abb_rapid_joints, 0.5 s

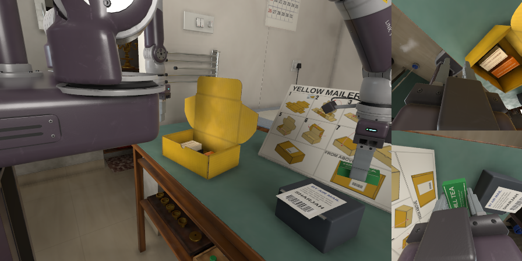R joints 16 55 22 58 0 45 56, 555 -331 108, 2 0 -100, -96 -29 -1, 47. L joints 12 22 28 126 -2 3 26, 312 241 132, 0 0 -100, 59 -81 0, 34. Torso joints 740. Base. Camera -12 -483 328, 55 78 -30, 83 -56 4
T_ROB_R: MoveAbsJ [16.2,54.7,21.9,57.7,0.4,44.8,56.5], vmax, fine, tool0;
T_ROB_R: g_MoveTo 47.0;
T_ROB_L: MoveAbsJ [11.8,22.4,28.1,126.3,-1.8,2.9,26.1], vmax, fine, tool0;
T_ROB_L: g_MoveTo 33.9;
Set_torso [739.6];
Set_base [0.0,0.0,0.0];

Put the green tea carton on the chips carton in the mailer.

T_ROB_R: MoveAbsJ [3.3,33.6,35.9,82.2,0.2,27.5,40.2], vmax, fine, tool0;
T_ROB_R: g_MoveTo 44.6;
T_ROB_L: MoveAbsJ [11.8,22.5,28.0,126.2,-1.9,2.9,26.1], vmax, fine, tool0;
Set_base [-0.1,0.1,0.0];
